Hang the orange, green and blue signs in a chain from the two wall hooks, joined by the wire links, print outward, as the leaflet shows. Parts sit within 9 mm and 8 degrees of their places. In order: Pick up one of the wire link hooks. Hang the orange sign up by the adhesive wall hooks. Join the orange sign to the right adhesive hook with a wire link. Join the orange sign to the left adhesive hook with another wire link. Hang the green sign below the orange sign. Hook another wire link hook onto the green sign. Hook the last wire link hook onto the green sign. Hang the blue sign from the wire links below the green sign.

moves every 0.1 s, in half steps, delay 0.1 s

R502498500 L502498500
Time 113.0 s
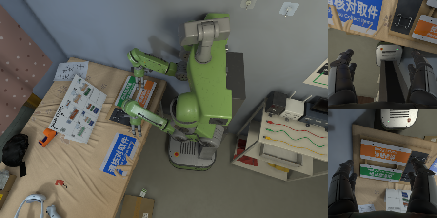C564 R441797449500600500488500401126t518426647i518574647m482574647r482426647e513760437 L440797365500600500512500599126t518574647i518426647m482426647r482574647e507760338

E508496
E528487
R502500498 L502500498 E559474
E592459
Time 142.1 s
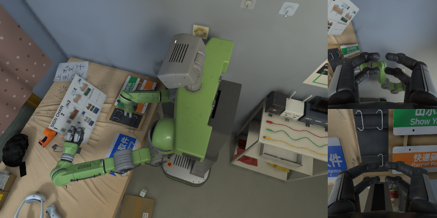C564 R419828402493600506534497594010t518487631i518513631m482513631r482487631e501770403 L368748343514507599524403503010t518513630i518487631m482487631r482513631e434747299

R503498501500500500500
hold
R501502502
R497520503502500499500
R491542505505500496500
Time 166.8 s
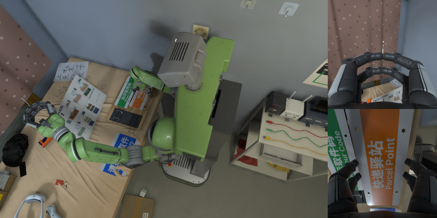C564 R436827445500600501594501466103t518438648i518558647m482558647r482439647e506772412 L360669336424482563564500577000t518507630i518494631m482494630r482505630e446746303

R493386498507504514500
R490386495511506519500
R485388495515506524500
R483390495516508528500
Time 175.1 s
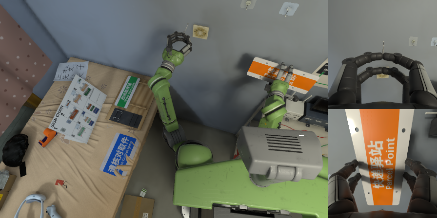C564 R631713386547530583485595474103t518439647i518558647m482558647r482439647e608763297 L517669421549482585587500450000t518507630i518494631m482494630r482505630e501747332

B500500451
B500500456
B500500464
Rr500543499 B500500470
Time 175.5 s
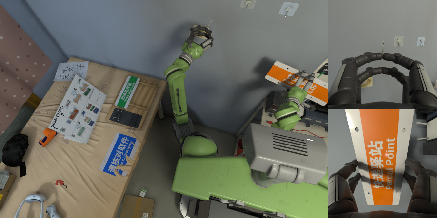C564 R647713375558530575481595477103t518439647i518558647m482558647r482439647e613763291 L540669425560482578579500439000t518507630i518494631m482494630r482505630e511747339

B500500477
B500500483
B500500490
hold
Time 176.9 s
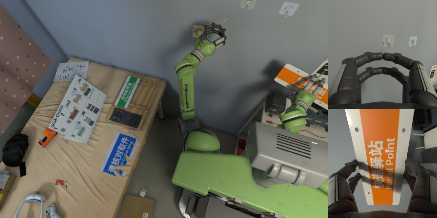C564 R650712373562528573481596479103t518439647i518558647m482559647r482439647e612761291 L551669426565482573575500434000t518507630i518494631m482494630r482505630e515746341

R429472562507486495500
R426470563507486495500
R424470564507486497500
R425468566507486497500
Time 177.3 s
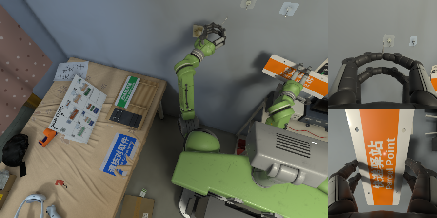C564 R635706387556524579486597481103t518439647i518558647m482559647r482439647e606757300 L551669426565482573575500434000t518507630i518494631m482494630r482505630e515747341

R426470565509484495500
R426470565509484495500
R425470566507484497500
R425470566507484497500
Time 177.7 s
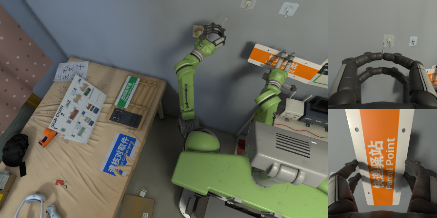C564 R619700402549518585491598484103t518439647i518558647m482559647r482439647e600752308 L550669426565482573575500434000t518507630i518494631m482494630r482505630e515747341

R425470566509484495500
R428470564509486495500
R434472558507486497500
R442476550506486498500
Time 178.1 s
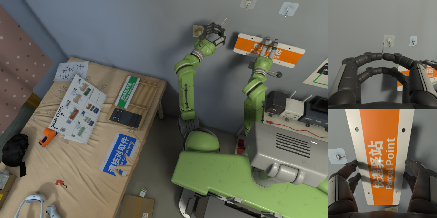C564 R603694416541513590495599488103t518439647i518558647m482559647r482439647e593745316 L550669426565482573575500434000t518507630i518494631m482494630r482505630e515747341

R457480538506490498500
R473486523504492499500
R488494509
R497496499502498499500
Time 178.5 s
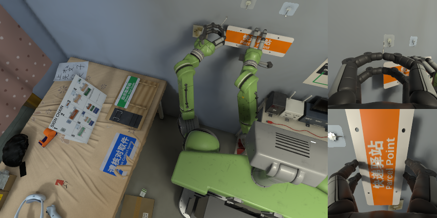C564 R594690424535511593497599490103t518439647i518558647m482559647r482439647e591742319 L550669426565482573575500434000t518507630i518494631m482494630r482505630e515747341

hold
hold
hold
hold
R503498497
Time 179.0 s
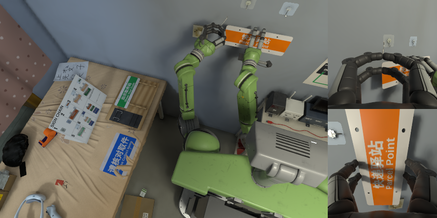C564 R594690424535510593497600491103t518439647i518558647m482559647r482439647e591742319 L550669426565482573575500434000t518507630i518494631m482494630r482505630e515746341

Rt500521501m500463499r500544499
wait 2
R504476500494500502500
R507450506489500504500
R509426512483500506500
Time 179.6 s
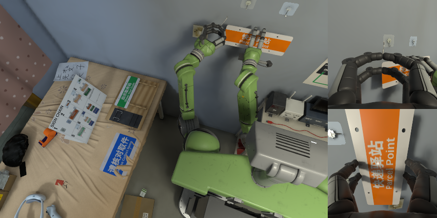C564 R595687425535513593496599488104t518439647i518558647m482559647r482439647e591737321 L551669426565482573575500434000t518507630i518494631m482494630r482505630e515746341

R508422516479498508500
R509430513483498506500
R509450512487498505500
R509470513
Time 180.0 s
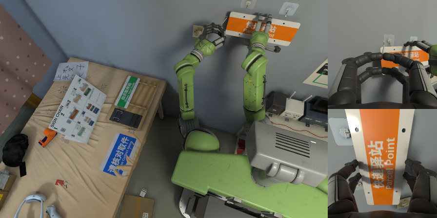C564 R596674429534526591492597475104t518439647i518558647m482559647r482439647e591717328 L550669427565482573575500434000t518507630i518494631m482494630r482505630e515747341

R510482515497500503500
R508494514
R506498510
R505502509
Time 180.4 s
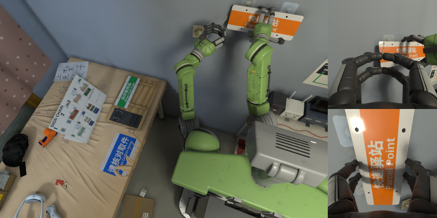C564 R598671433533529590490596473104t518439647i518558647m482559647r482439647e592712330 L551669426565482573575500434000t518507630i518494631m482494630r482505630e515747341

R504504505502498499500
R505504502504498499500
R505504502506500498500
R505502502
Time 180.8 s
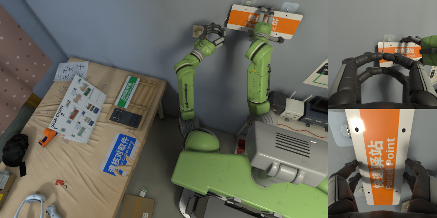C564 R598672435533527591491596475104t518439647i518559647m482559647r482439647e592714331 L550669426565482573575500433000t518507630i518494631m482494630r482505630e515746341

R503504501504500499500
R504504500506500498500
R504504500507500497500
R505502502510500498500
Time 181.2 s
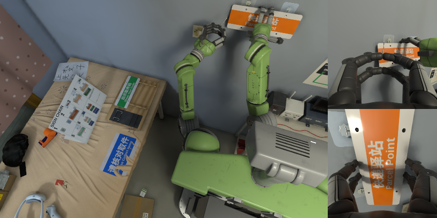C564 R599673436533524591492597477104t518439647i518559647m482559647r482439647e592717330 L550669426565482573575500433000t518507630i518494631m482494630r482505630e515746341

R503504501510500498500
R503504501511500496500
R503504503511500496500
R505504502511500496500
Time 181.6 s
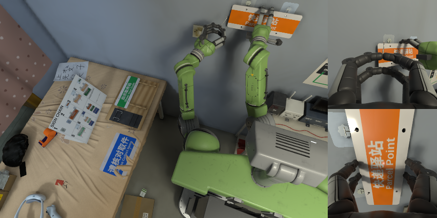C564 R599674437534516593495599485104t518439647i518559647m482559647r482439647e593722330 L550669426565482573575500433000t518507630i518494631m482494630r482505630e515746341

R505502502511500496500
R503504503511500496500
R503504501512500498500
R503504501509500496500
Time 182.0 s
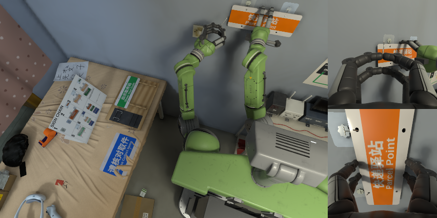C564 R599675438534508594498600492104t518439647i518559647m482559647r482439647e593728330 L550669426565482573575500433000t518507630i518494631m482494630r482505630e515746341

R504502500507500497500
R504500499506500498500
hold
hold
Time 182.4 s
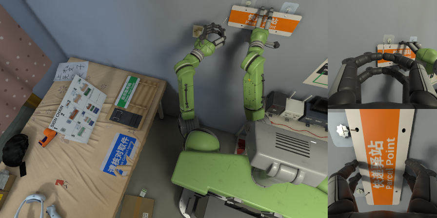C564 R600675439534503594499600497104t518439647i518559647m482559647r482439647e593730329 L550669426565482573575500433000t518507630i518494631m482494630r482505630e515746341

Rt500514502i500472501m500472501r500534501
Rt500505501i500491501m500490501r500511502
Rt500499500i500501500m500501500r500499500
Rt500499500i500501500m500501500r500499500
R500498496t500499500i500502500m500502500r500499500
Rt500498500i500502500m500502500r500498500
Rt500495499i500506500m500506500r500495500
Rt500496500r500495500
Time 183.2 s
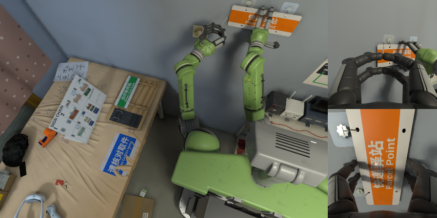C564 R600675439534503594499600497113t518434647i518563647m482563647r482434647e593730329 L550669426565482573575500433000t518507630i518494631m482494630r482505630e515746341

Rt500498500r500498500
Rr500501500
R502498493
R496498478
R488498458
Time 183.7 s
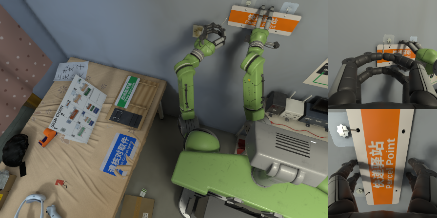C564 R600675438534503594499600497119t518432647i518567647m482567647r482433647e593730329 L550669426565482573575500433000t518507630i518494631m482494630r482505630e515746341

R482498443
R482500432
R489506416499504503500
R506514405497506503500
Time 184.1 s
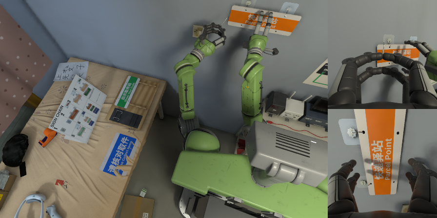C564 R596675426534503594499600498119t518432647i518567647m482567647r482433647e590736322 L550669426565481573575500433000t518507630i518494631m482494630r482505630e515746341

R534526410493510503500
R559538419491514504500
R575544428491516505500
R582546434491516505500 L505500496
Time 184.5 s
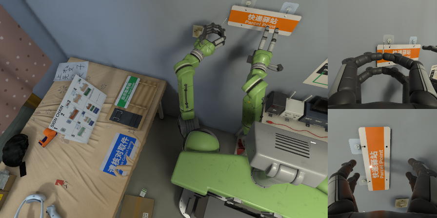C564 R604682408540507591497600493119t518432647i518567647m482567647r482433647e594745314 L550669426565481573575500433000t518507630i518494631m482494630r482505630e515746341

R584544435490516506500 L515504494496498501500
R582544434490516506500 L528508489493494505500
R582544434491516505500e536526460 L544514485488492509500e527498498
R584546433491516505500 L557520482483490511500
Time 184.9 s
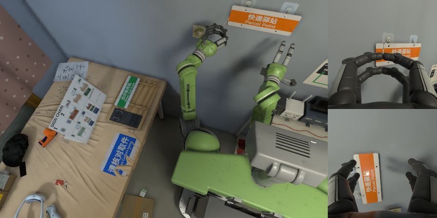C564 R620692395549514586492599488119t518432647i518567647m482567647r482433647e601752306 L554670426564485576576500435000t518507630i518494631m482494630r482505630e518746340

R584546433490516506500 L567522480481488512500
R582546436490516506500 L571524479481488512500
R582546436490516506500 L572526481479488512500
R581544437490516506500 L570524482479488512500
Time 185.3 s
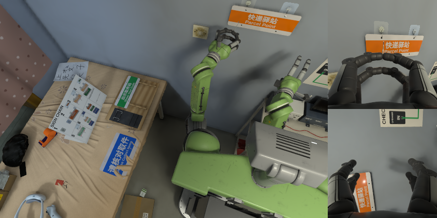C564 R638702382556522580487598483119t518432647i518567647m482567647r482433647e609758297 L568676422558501581581498442000t518507630i518494631m482494630r482505630e528744338

R575542439491516505500 L567526480479488512500t500496497i500507496
R567536446493514505500t500503500i500497500m500498500r500502500 L569526480479488512500
R549528460493510503500t500509500i500492500m500492500r500507500 L570524482479488512500
R532518473494508502500t500512500i500488500m500488500r500511500 L570524482481488512500
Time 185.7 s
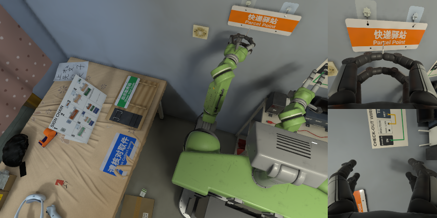C564 R652710370562528573481596479115t518434647i518565647m482566647r482434647e614762290 L583682419550519585587497450000t518507630i518494631m482494630r482505630e539739335

R516510485i500489500m500489500r500510500 L568526482481488512500
Rt500506500i500489500m500489500r500510500 L568528482479488512500
Rt500504500i500488500m500488500r500510500 L570526482479488512500
R499498498t500505499i500488496m500489497r500510499 L568524482481488512500
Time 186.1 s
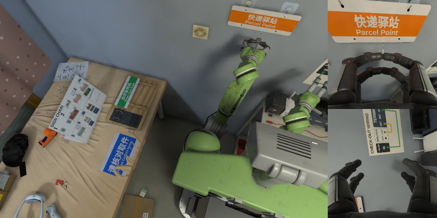C564 R656712368564529571480596478089t518446647i518551647m482552647r482447647e614762289 L597689416540535585591498458000t518507630i518494631m482494630r482505630e550733333

Rt500506499i500488491m500488492r500511495 L562522483483490511500
Rt500508500i500488486m500487486r500511490 L552518484484492508500
Rt500508497i500489488m500488487r500513485 L538514487490494506500
Rt500509493i500489492m500490491r500511488 L524508491493496505500
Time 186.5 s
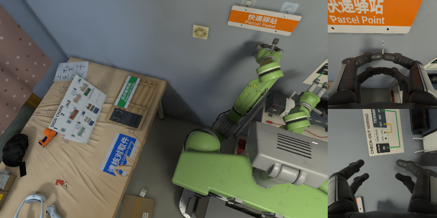C564 R656712368564530571480596478064t518454647i518535636m482534636r482462640e614762289 L610694413530548582594500465000t518507630i518494631m482494630r482505630e559726332

Rt500509490i500490497m500490497r500511493 L510504494496498501500
Rt500512487i500490499m500490499r500510498
Rt500510491i500488500m500488500r500512500
Rt500508495i500489500m500489500r500512500
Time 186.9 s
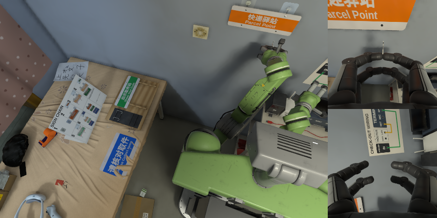C564 R656712368564530571480596478038t518468634i518523631m482523631r482476631e614762289 L612695412528550582594500467000t518507630i518494631m482494630r482505630e560725331

Rt500506499i500495500m500495500r500505500
Rt500505500i500496500m500496500r500506500
R497498499t500505500 L497500499
R495498498t500507500 L496500500
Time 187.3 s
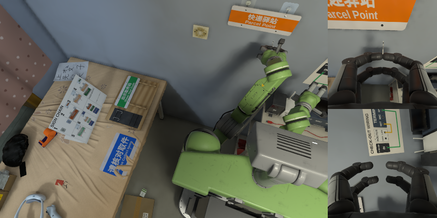C564 R656712368564530571480596478023t518476631i518514631m482515631r482485631e614762289 L612695412529550581594500467000t518507630i518494631m482494630r482505630e560725331

Rt500507500
Rt500507500 Le530522527
R497498499t500503499 L497498499
Rt500502498i500496498m500496498r500503498
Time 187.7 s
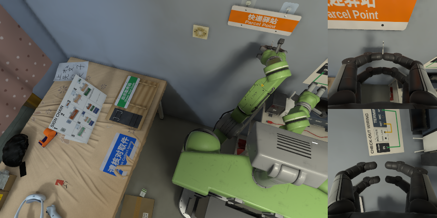C564 R655712368564529571480596478013t518484631i518513631m482513631r482487631e614762289 L612695413529550581594500467000t518507630i518494631m482494630r482505630e560726332

Rt500501499i500499499m500499499r500501499 L501498502496500501500
Rt500502500i500501500m500501500r500499500 L503494507489500504500
Rm500502501 L503490514483498506500e518458530
L503486518478498509500
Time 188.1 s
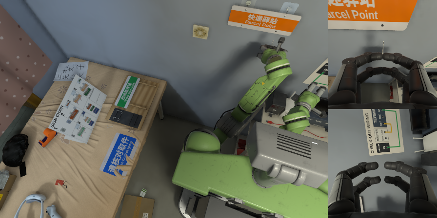C564 R655712368564529571480596478010t518486630i518512630m482513630r482488630e614762289 L612694414527555579594500467000t518507630i518494631m482494630r482505630e562720335

L506486521476498509500
L506484521473498508500
L503484520473498508500
L503484518475498508500
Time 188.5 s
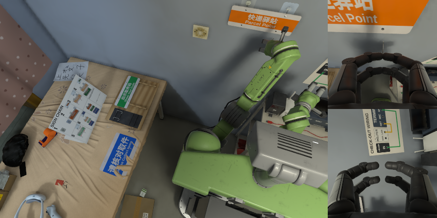C564 R655712368564529571480596478011t518486630i518513630m482513631r482487631e614762289 L614692419522571567595501469000t518507630i518494631m482494630r482505630e564703341

L505486518479498508500
L503486514483498506500
L502488510491500504500e512474525
Re501500504 L501488508e512494521
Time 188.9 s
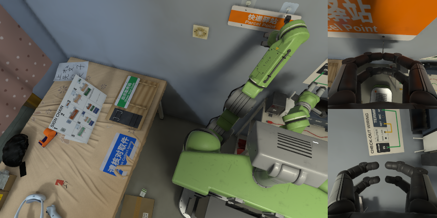C564 R655712368564529571480596478011t518486630i518513630m482513631r482487631e614762289 L615690422516581556595502470000t518507630i518494631m482494630r482505630e566691346

L500488504
L498486501
L497488499
L497488497502500499500
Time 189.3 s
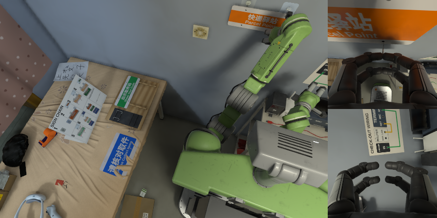C564 R655712368564529571480596478011t518486630i518513630m482513631r482487631e614762289 L615688423516581556595502469000t518507630i518494631m482494630r482505630e567689347

L497494497507500497500
L498502494515500494500
L498508494519500493500
L495510493522500491500
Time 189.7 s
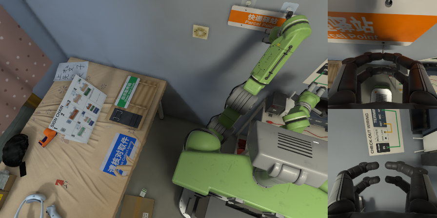C564 R655712368564530571480596478011t518486630i518513630m482513631r482487631e614762289 L615687423519576562595501470000t518507630i518494631m482494630r482505630e567697345

Re500500500 L495510493522500491500e506574493
L497510493522500491500
L498510494523500493500
L496510495523500493500t500496498i500508495
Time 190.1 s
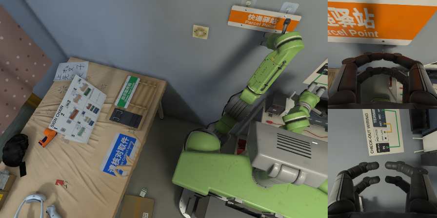C564 R655712368564530571480596478011t518486630i518513630m482513631r482487631e614762289 L615689423523564573595500469000t518507630i518494631m482494630r482505630e567712343

L497510497522500491500
L497510497522498491500
L497508499522498491500
L499510498523500493500
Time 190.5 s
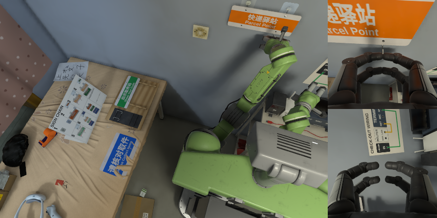C564 R655712368564530571480596478011t518486630i518513630m482513631r482487631e614762289 L615691423526550583595500470000t518507631i518494631m482494630r482505630e566725340

L499510498523500493500
L499510498524500491500
L498508501522500491500
L498508501521500494500t500495497m500508496
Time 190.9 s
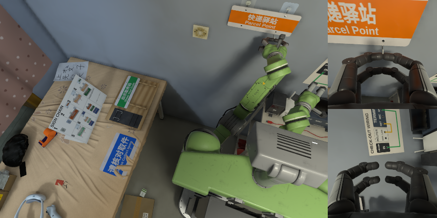C564 R655712368564530571480596478011t518486630i518513630m482513631r482487631e614762289 L615693423529534590595499470000t518507631i518494631m482494630r482505630e565736337

L498506501519500493500
L497504499517500494500
L498502501515500494500
L500504500515500494500
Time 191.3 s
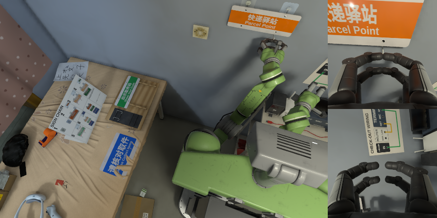C564 R655712368564530571480596478011t518486630i518513630m482513631r482487631e614762289 L615694423530521593595499469000t518507631i518494631m482494630r482506630e563744335

L500504500517500494500
Re500500500 L498504501518498495500e496536495
L499504503518498495500
L501504502519500493500
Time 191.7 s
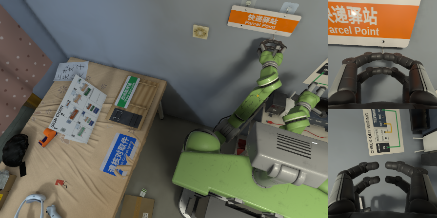C564 R655712368564530571480595478011t518486630i518513630m482513631r482487631e614762289 L615694424530509595595499470000t518507631i518494631m482494630r482506630e562751334

L501504502521500492500
L499506503521500492500
L500506504522500491500
L500508504524500491500
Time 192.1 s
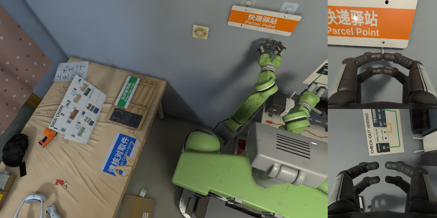C564 R655712368564530571480596478011t518486630i518513630m482513631r482487631e614762289 L616695425530494595595498469000t518507631i518494631m482494630r482506630e559758332

L500510504527500492500
L500508504527500492500
L500508506526500490500
L501508508528500489500
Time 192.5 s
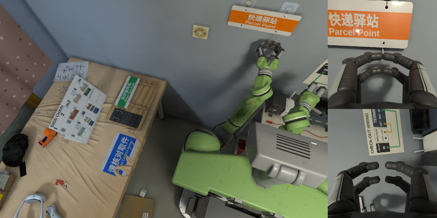C564 R655712368564530571480596478011t518486630i518513630m482513631r482487631e614762289 L616696426529475592595498469000t518507631i518494631m482494630r482506630e556766330

L502506506524500491500
L501506504519500495500
L499502503513500495500
L497500499506500498500
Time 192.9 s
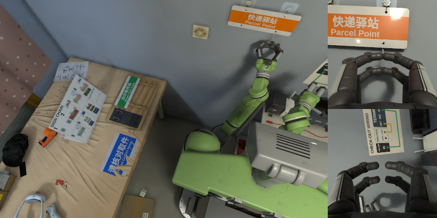C564 R655712368564530571480596478011t518486630i518513630m482513631r482487631e614762289 L617698428528459587595497469000t518507631i518494631m482494630r482506630e555770331

hold
hold
hold
L502504506498500501500
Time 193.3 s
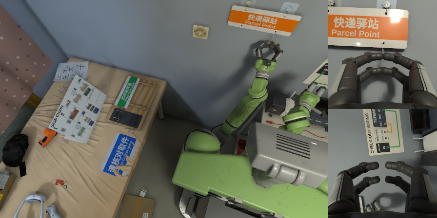C564 R655712368564529571480596478011t518486630i518513630m482513631r482487631e614762289 L617697428527458586595497468000t518507631i518494631m482494630r482506630e555770331

L502510512496500501500
L504512516494500502500
L504510516494500502500
L503506514496500501500
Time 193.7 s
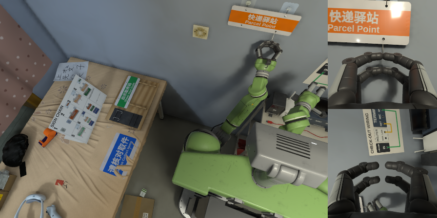C564 R655712368564530571480596478011t518486630i518513630m482513631r482487631e614762289 L618700431528461588595497469000t518507631i518494631m482494630r482506630e556769332

L502506512496500501500t500497498i500506497m500505497r500495497
Lt500499499i500502499m500502499r500499499
Lt500501500i500499500m500499500r500501500
Lt500502500i500498500m500498500r500502500
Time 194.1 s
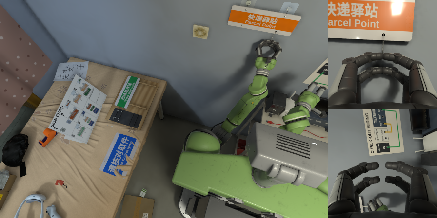C564 R655712368564530571480596478011t518486630i518513630m482513631r482487631e614762289 L619701433528463588595497469000t518507631i518494631m482494631r482507631e556769333

Lt500503500i500497500m500497500r500502500
L499498498t500506500i500494500m500494500r500506500
Li500494500m500494500r500506500
Li500495500
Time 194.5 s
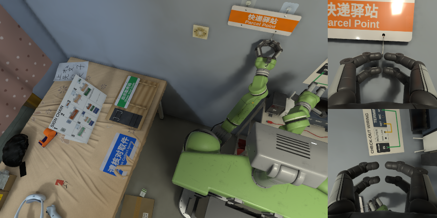C564 R655712368564530571480596478011t518486630i518513630m482513631r482487631e614762289 L619701433528463588595498469007t518513631i518489631m482488631r482511631e556768333

hold
hold
L496500495
L492506484
L489512472
